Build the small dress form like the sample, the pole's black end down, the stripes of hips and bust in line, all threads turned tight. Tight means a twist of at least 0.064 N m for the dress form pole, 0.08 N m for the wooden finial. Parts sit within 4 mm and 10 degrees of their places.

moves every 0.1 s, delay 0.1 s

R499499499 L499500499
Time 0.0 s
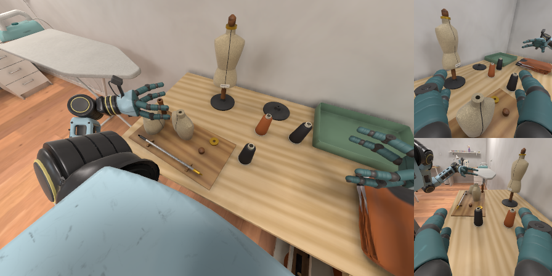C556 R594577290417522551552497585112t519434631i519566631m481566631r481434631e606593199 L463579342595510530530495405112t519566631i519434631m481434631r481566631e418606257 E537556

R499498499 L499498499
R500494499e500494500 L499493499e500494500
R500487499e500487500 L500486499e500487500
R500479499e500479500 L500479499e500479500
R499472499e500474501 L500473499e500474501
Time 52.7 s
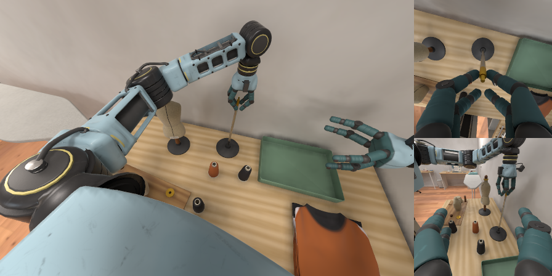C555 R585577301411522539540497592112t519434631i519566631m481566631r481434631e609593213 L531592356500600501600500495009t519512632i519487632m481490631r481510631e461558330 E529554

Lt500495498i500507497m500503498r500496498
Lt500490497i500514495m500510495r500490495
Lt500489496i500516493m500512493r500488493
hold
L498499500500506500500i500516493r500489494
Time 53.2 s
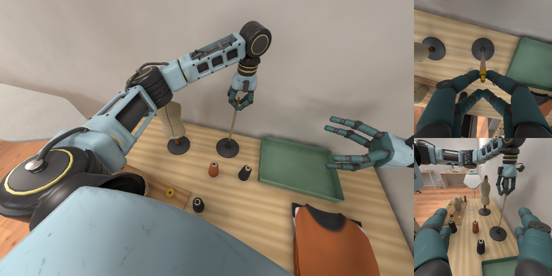C555 R585577301411522539540497592112t519434631i519566631m481566631r481434631e609593213 L531592356500600501600500495007t518511631i519488631m481494630r481505630e461558330 E529554

L496499500500517500500
L493499501500533500500
L491499502500550500500
L490499504500563500500t500489496i500517493m500512494r500488494e491495501
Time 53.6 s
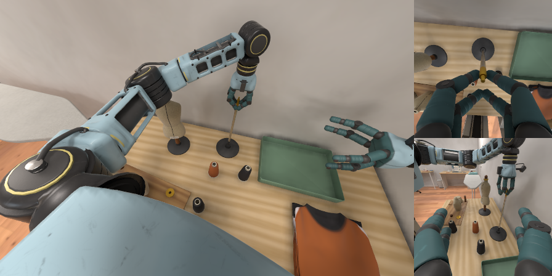C555 R585577301411522539540497592112t519434631i519566631m481566631r481434631e609593213 L530592356500600500596500474006t518511631i519488631m481494630r481506630e461557330 E529554

L490499506499570500500t500488494i500519491m500515492r500485492e492493501
L491499508499572500500t500487494i500522489m500517491r500483491
L493499510500573500500t500485493i500524487m500519489r500481489
L496499511500574499500i500525486m500520488r500480488
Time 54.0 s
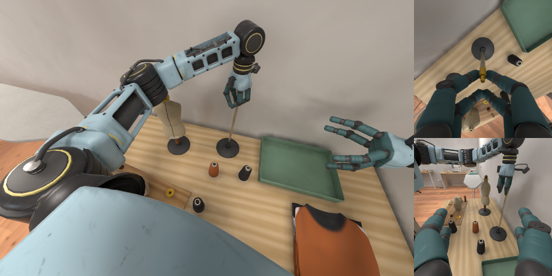C555 R585577301411522539540497592112t519434631i519566631m481566631r481434631e609593213 L527592358500600500553500415006t518510631i519488631m481495630r481505630e458556330 E529554

L498499511500574499500
L501499511500574500500
L503499510500574500500e509491499
L506499509500574500500
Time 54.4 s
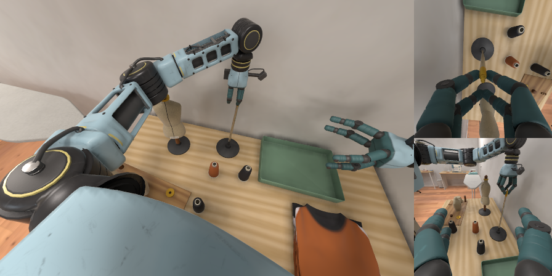C555 R585577301411523539540497592112t519434631i519566631m481566631r481434631e609593213 L527592362500600499475499403006t518510631i519489631m481495630r481505630e459555330 E529554

L508499507500574500500
L509499505500574500500
L510499503500574499500
L511499501500574499500
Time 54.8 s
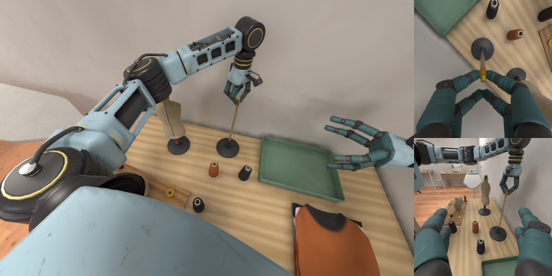C555 R585577301411523539540497592112t519434631i519566631m481566631r481434631e609593212 L530592365499600499408499461006t518510631i519489631m481495630r481505630e463552330 E529554

L511499499500574500500
L511499496500574500500e514495497
L511499494500574500500e512495497
L509499491500574500500e509496498
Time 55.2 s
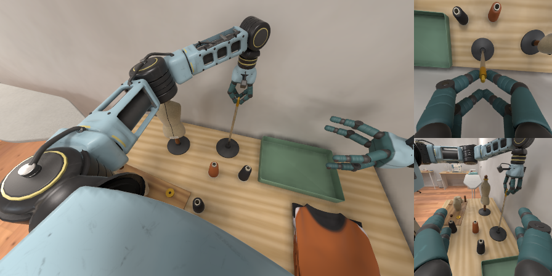C555 R585577301411522539540497592112t519434631i519566631m481566631r481434631e609593212 L533592365499600500408500540005t518510631i519489631m481495630r481505630e467551329 E529554

L508499489500574500500e506498498
L506499488500574500500e504499499
L503499487500574500500e501499500
L501499487500574500500e498500501
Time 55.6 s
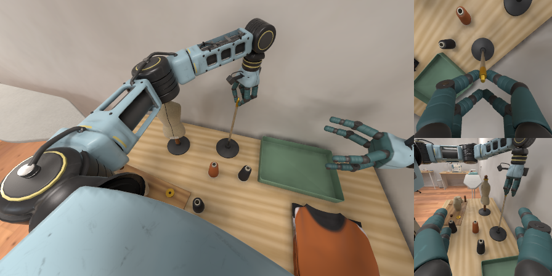C555 R585578301411522539540497592112t519434631i519566631m481566631r481434631e609593212 L536593362499600500457500590005t518511631i519489631m481495630r481505630e468551328 E529554

L498499486500574500500e495500502
L496499487500574500500e493501502
L493499488500573500500e491501502
L492499490500567500500e491501502
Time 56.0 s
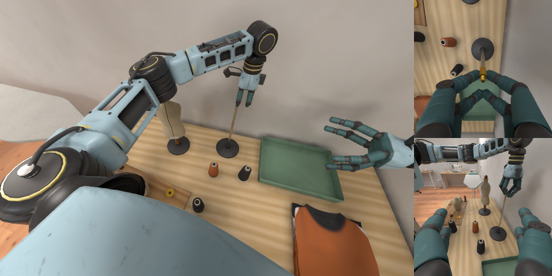C555 R585577301411522539540497592112t519434631i519566631m481566631r481434631e608593212 L536593358500600501545499589005t518511631i519489631m481495630r481505630e465551329 E529554

L492499492500556500500e492500502
L493499495500540500500e496500501
L495499497500524500500e498500500
Le501500500
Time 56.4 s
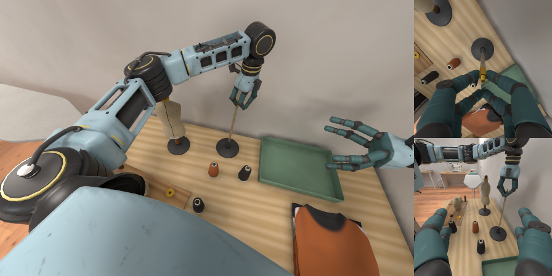C555 R585577301411522539540497592112t519434631i519566631m481566631r481434631e609593213 L534593356500600501582499557005t518511631i519489631m481495630r481505630e463551330 E529554

hold
L498499499
hold
Lt500488495i500519491m500515492r500485492
Lt500496499i500507498m500505498r500495498
L498499499500497500500t500501500i500499500m500499500r500501500
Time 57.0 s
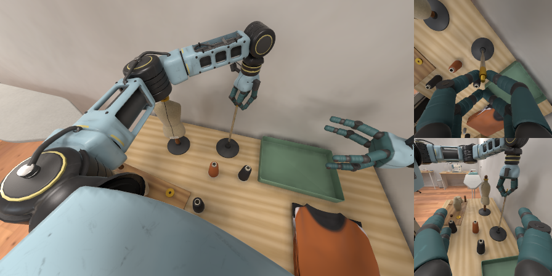C555 R585577301411522539540497592112t519434631i519566631m481566631r481434631e609593213 L534592356500600501585499552006t518511631i519488631m481494630r481506630e462551330 E529554

L500499500500488500500t500503500i500497500m500497500r500503500
L502500502500475500500t500505500i500495500m500495500r500505500
L504500504500458500500t500507499i500493499m500491500r500509500
L504500507500443500500t500505500i500496500m500491501r500509501e512499498
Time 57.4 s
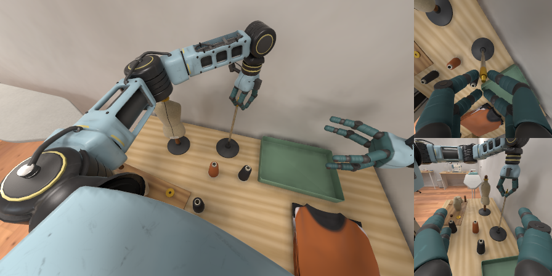C555 R585577301411522539540497592112t519434631i519566631m481566631r481434631e609593213 L535592357500600501572500569017t518517631i519484631m481489630r481511630e464551330 E529554

L504500509500433500500t500502500e512499496
L502499510500428500500e510498497
L501499510500427500500t500499500r500502500e510498497
L498499511500427500500m500499500
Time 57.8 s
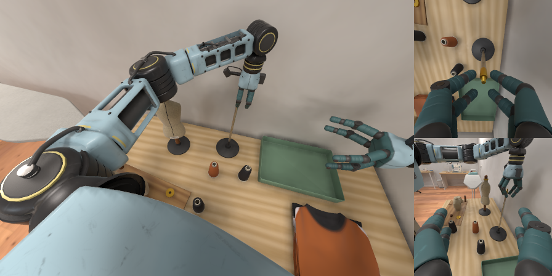C555 R585577301411522539540497592112t519434631i519566631m481566631r481434631e609593213 L536592360499600500505500600021t518519631i519482631m481483631r481517631e467550329 E529554

L496499511501427500500
L493499510501426500500
L491499508501426500500
L489500507500426500500e496502501
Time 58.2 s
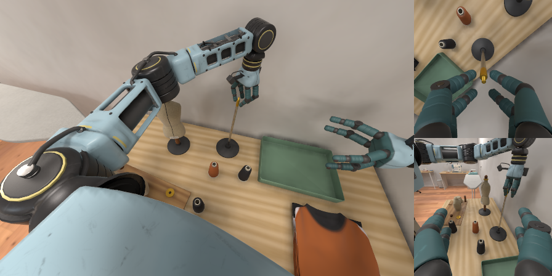C555 R585577301411522539540497592112t519434631i519566631m481566631r481434631e609593213 L535592363499600500439499579020t518518631i519482631m481482631r481518631e468550329 E529554

L488500505500426500500e494501502
L487500502500426500500e492501502
L487499500500426500500
L487499498500427500500
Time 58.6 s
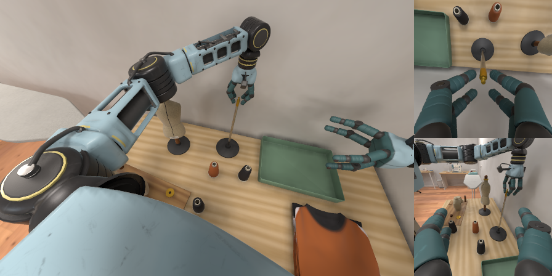C555 R585577301411522539540497592112t519434631i519566631m481566631r481434631e609593213 L532592365499600500400499510020t518518631i519482631m481482631r481518631e466551329 E529554

L488499496500427500500
L488499493500426500500
L490500491500426500500e487505501
L491500490500426500500e488504501
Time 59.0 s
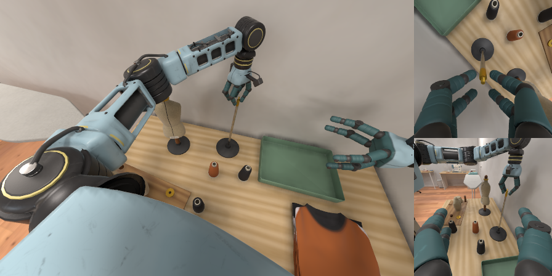C555 R585577301411522539540497592112t519434631i519566631m481566631r481434631e609593213 L528592363500600499431499427020t518518631i519482631m481482631r481518631e461553330 E529554

L493500489500426500500e491503501
L495500488500426500500
L498500487500426500500
L501499487500426500500
